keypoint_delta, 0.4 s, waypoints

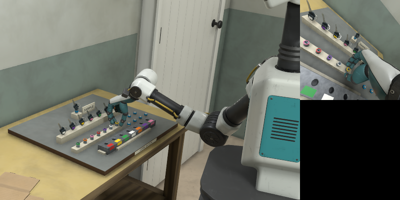R -64 718 1522, 0 100 0, -85 0 53, 21, tips 15 29 124, 24 65 126, 6 65 125, -10 40 66, -22 39 60. Base. Camera 773, 3 38 93, 100 -9 0

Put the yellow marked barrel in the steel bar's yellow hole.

R499500501491500505511501492t500506500i500493500m500494500r500500500l500500501 B500501500
